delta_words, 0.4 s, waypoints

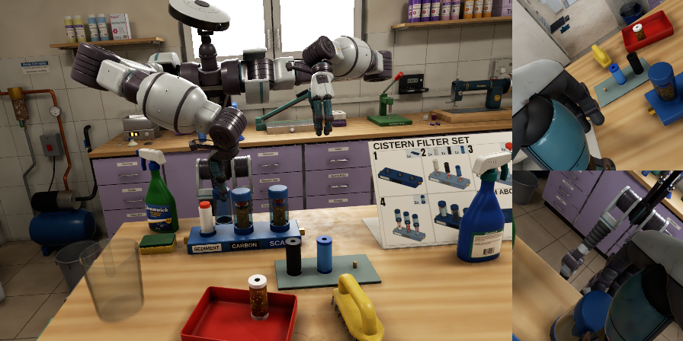R -138 400 1056, 0 100 0, -26 0 96, 51, tips 21 20 153, 30 91 155, 6 91 155. L 183 228 1109, -1 100 0, -3 0 100, 46, tips 21 -25 153, 30 -91 155, 6 -91 154. Base. Camera 522, -2 31 95, 100 7 0

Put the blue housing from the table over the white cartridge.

R up 24 close 16t502527495i499482496m500491498 L right 0 open 1t500501500i500500500m500500500 B500500500
